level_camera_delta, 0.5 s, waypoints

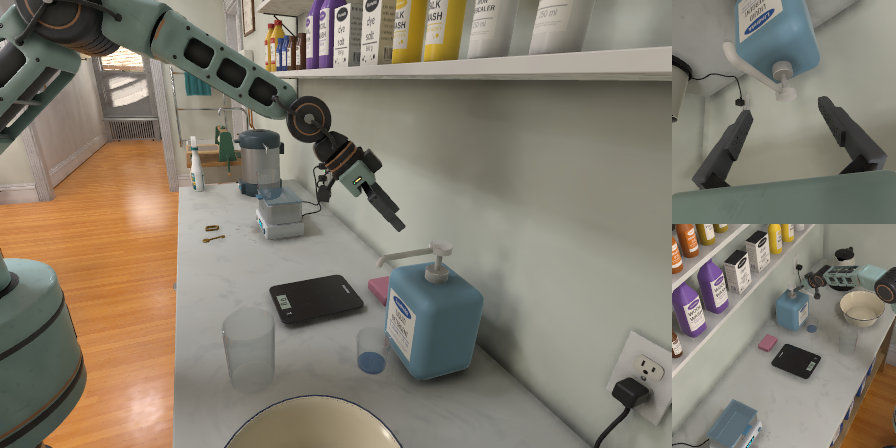R 117 225 604, 71 71 -4, 5 0 100, 80. Camera 544, 1 38 93, 100 -3 0

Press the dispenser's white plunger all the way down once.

done
